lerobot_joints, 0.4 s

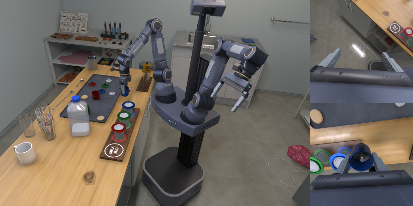R joints -8 3 -14 123 -24 55 54, 330 -284 163, 0 0 -100, -73 -69 0, 57. L joints 58 -22 3 81 19 88 -61, 273 458 470, 56 -4 -83, -8 -100 0, 110. Torso joints 577. Base. Camera 1010 888 992, -52 -63 -57, -80 60 6
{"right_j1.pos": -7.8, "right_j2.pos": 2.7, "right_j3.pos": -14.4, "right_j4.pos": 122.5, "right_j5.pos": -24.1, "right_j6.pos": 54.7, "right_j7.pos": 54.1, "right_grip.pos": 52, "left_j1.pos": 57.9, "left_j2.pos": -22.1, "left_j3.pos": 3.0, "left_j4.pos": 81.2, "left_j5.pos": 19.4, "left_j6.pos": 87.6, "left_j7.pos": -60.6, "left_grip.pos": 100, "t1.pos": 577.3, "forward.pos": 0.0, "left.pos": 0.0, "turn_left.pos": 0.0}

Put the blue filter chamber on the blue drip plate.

{"right_j1.pos": -16.8, "right_j2.pos": 7.1, "right_j3.pos": -6.6, "right_j4.pos": 117.3, "right_j5.pos": -21.6, "right_j6.pos": 61.3, "right_j7.pos": 67.8, "right_grip.pos": 47, "left_j1.pos": 57.8, "left_j2.pos": -22.1, "left_j3.pos": 3.0, "left_j4.pos": 81.2, "left_j5.pos": 19.5, "left_j6.pos": 87.6, "left_j7.pos": -60.6, "left_grip.pos": 100, "t1.pos": 577.3, "forward.pos": 0.0, "left.pos": 0.0, "turn_left.pos": 0.0}
